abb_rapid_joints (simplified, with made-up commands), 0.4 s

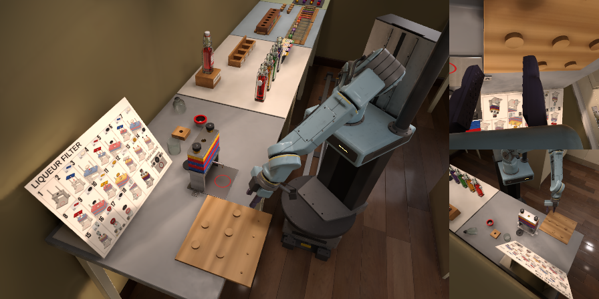R joints -44 55 -36 90 29 29 11, 662 202 931, 38 -9 -92, 38 92 7, 42. Torso joints 586. Base. Camera 1024 636 1689, -37 -62 -69, -87 50 1
MoveAbsJ [-44.4,55.4,-36.2,90.3,29.1,29.0,11.4], v10, fine, tool0;
g_MoveTo 41.8;
Set_torso [585.9];
Set_base [0.0,0.0,0.0];

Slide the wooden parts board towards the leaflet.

MoveAbsJ [-43.1,56.3,-32.5,91.1,26.6,23.4,4.5], v60, fine, tool0;
Set_base [-0.1,0.0,0.0];
